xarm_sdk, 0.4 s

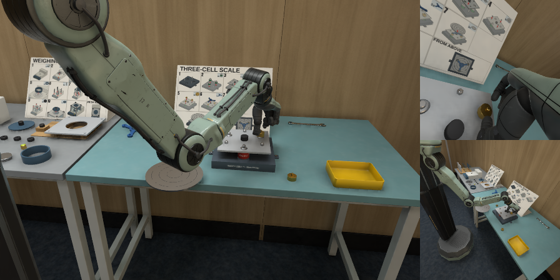R 726 248 939, 4 2 -100, 90 44 4, 23, tips 22 27 129, 22 85 130, 8 52 89, -14 48 79. Base. Camera 19 -536 1405, 47 77 -44, 86 -52 0
arm.set_servo_cartesian([726.0, 247.8, 939.0, 177.6, 0.1, 116.3])
arm.set_gripper_position(169)
arm.move_thumb(22.2, 26.8, 128.9)
arm.move_index(22.3, 85.4, 130.4)
arm.move_middle(8.0, 52.2, 89.3)
arm.move_ring(-13.6, 48.2, 79.2)
base.move(0.0, 0.0, 0.0)

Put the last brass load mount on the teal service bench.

arm.set_servo_cartesian([725.3, 248.8, 919.2, 177.5, 0.0, 116.3])
arm.set_gripper_position(107)
arm.move_thumb(22.2, 31.8, 128.9)
arm.move_index(23.6, 78.4, 130.4)
arm.move_middle(8.0, 52.0, 89.5)
arm.move_ring(-13.6, 48.1, 79.3)
